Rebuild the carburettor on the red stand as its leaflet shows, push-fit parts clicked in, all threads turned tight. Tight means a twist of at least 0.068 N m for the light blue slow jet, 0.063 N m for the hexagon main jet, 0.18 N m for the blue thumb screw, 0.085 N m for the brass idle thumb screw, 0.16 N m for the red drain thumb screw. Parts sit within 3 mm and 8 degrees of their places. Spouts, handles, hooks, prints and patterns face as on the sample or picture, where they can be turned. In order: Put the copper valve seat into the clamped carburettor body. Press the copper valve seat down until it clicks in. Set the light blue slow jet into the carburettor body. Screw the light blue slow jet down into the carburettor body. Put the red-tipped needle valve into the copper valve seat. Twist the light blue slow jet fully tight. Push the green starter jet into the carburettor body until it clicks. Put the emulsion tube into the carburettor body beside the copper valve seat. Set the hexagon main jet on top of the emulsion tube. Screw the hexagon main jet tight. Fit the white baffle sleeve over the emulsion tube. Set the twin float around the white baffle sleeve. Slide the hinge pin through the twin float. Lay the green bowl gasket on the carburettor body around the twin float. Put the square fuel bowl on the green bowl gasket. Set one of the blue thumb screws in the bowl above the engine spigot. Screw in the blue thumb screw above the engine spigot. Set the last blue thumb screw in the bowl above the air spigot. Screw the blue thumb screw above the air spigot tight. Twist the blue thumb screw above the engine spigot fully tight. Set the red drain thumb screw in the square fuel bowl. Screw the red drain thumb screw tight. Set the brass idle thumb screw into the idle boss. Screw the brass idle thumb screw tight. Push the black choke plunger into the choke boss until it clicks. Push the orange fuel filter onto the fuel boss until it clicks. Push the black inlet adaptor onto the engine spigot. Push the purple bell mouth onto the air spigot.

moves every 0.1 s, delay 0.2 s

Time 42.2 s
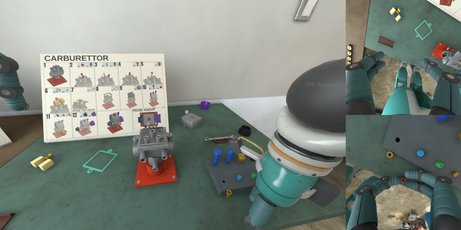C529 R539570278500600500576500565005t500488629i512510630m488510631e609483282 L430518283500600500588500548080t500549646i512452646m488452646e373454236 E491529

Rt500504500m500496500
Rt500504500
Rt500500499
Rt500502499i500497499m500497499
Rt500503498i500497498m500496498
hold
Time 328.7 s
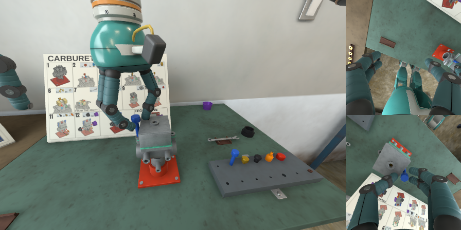C529 R480530299500600500441500419023t500480645i512520646m488519646e556477298 L430518283500600500587500549095t500556646i512445647m488444647e372457235 E491529

R498500500500443500500
R499500500500443500500
R499500499500444500500
R499499499500443500500
R499499499500443500500
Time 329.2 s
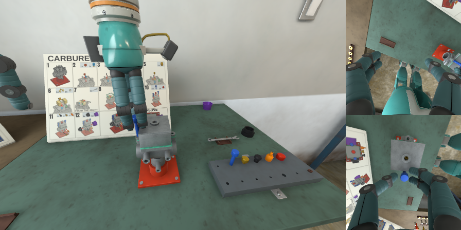C529 R480530299500600500541500409023t500480645i512520646m488519646e555475298 L430518283500600500587500549095t500556646i512445647m488444647e372457235 E491529

R499500499501443500500
R499500499501444500500
R500500499500444500500
R501500499500443499500
R501500499500443499500
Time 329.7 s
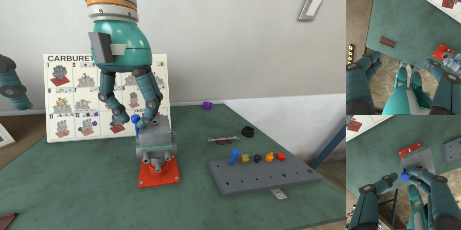C529 R479530299500600500600500491023t500480645i512520646m488519646e555473298 L430518283500600500587500549095t500556646i512445647m488444647e372457235 E491529

R500500498500443500500
R500500499500444500500
R501500499500444500500
R501500500500443500500
R501500500500443500500
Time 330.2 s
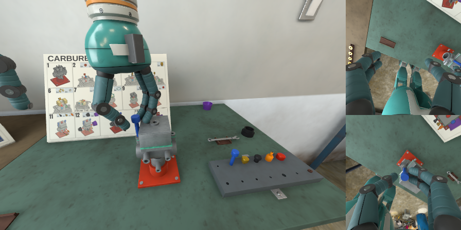C529 R479530298500600500557500582023t500480645i512520646m488519646e555472298 L430518283500600500587500549095t500556646i512445647m488444647e372457235 E491529

R501500500500443500500
R502500500500443500500
R502500500500443499500
R501500501500444499500
R501500501500444500500
